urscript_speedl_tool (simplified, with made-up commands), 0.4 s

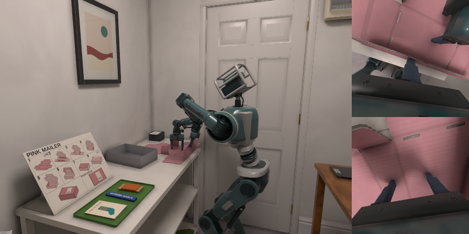R 6 560 1767, 0 100 0, 94 0 -34, 80. L 112 504 1665, -25 96 9, 21 -3 98, 0. Base. Camera 574, 0 17 99, 100 1 0

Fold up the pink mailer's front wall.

right: speedl(in_tool([0.000, 0.000, 0.000, 0.00, 0.00, 0.00]), a=5)
right: rq_move(69)
left: speedl(in_tool([0.052, 0.009, 0.089, -0.01, 0.17, 0.29]), a=5)
left: rq_move(254)
set_base([0.000, 0.000, 0.000])
